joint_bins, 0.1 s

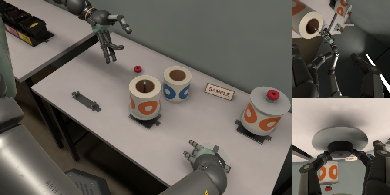R joints 22 51 -37 81 -41 -12 -40, 602 -320 899, 49 35 -80, -55 83 3, 56, tips 0 -39 145, 23 86 141, 0 35 146, -23 84 143. L joints 42 78 -75 127 0 11 -95, 474 117 1171, 44 -87 -24, 50 1 87, 48, tips 0 34 145, 23 -102 129, 0 -32 146, -23 -101 131. Torso joints 915. Base. Camera 216 -582 1682, 30 59 -75, 90 -45 0

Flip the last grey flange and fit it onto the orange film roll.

125 131 134 137 125 136 138 84 128 128 128 128 128 128 128 128 128 128 128 128 128 128 128 128 128 128 128 97 128 128 128 128 128 128 128 128 128 128 128 128 128 128 128 128
